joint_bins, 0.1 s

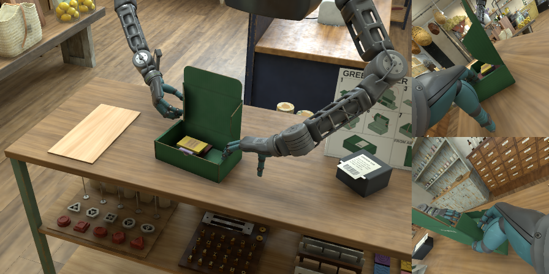R joints 51 65 -97 110 -11 10 148, 399 -109 984, -27 87 -41, 95 18 -24, 37, tips 15 21 124, 21 73 126, 4 72 125, -13 73 122. L joints 28 46 -52 82 113 -54 -88, 475 174 907, 3 -32 -95, -7 94 -32, 96, tips 15 12 123, 21 -103 125, 4 -107 125, -13 -107 122. Torso joints 509. Base. Camera 1488 665 1776, -70 -44 -57, -53 85 1

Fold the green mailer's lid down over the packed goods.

128 132 129 127 129 133 127 93 128 128 128 128 128 128 128 128 128 128 128 128 128 128 128 128 128 128 128 232 128 128 128 128 128 128 128 128 128 128 128 128 128 128 128 128
